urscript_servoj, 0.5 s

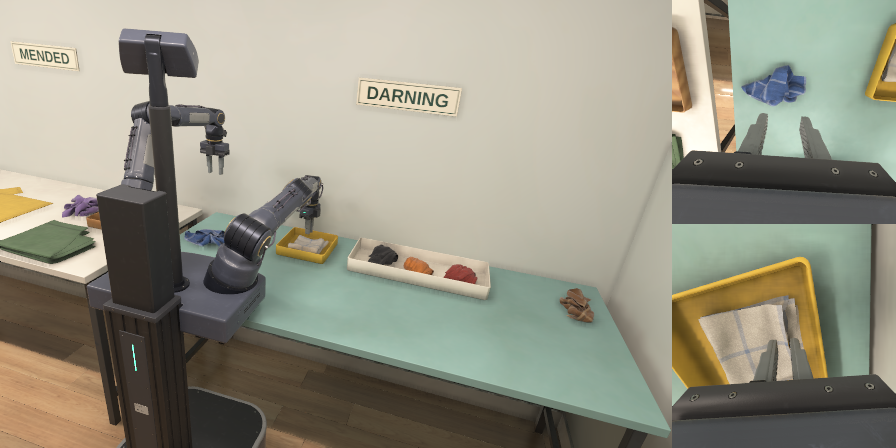R joints 2 83 18 21 -39 81 -72, 698 -181 63, -2 0 -100, 99 -17 -2, 15. L joints -12 35 -5 65 -17 83 11, 559 202 321, 0 0 -100, 0 -100 0, 40. Torso joints 558. Base. Camera -972 -731 861, 89 23 -40, 28 -96 8
servoj([0.0358, 1.4487, 0.3225, 0.3579, -0.6809, 1.4099, -1.2505]) # right
rq_move(220) # right
servoj([-0.2149, 0.6151, -0.0910, 1.1296, -0.2976, 1.4533, 0.1871]) # left
rq_move(163) # left
set_torso([0.558])
set_base([0.000, 0.000, 0.0000])

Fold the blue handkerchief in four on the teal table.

servoj([0.0645, 1.2030, 0.3169, 0.7640, -0.6783, 1.2864, -1.1102]) # right
set_base([0.000, 0.000, 0.0001])
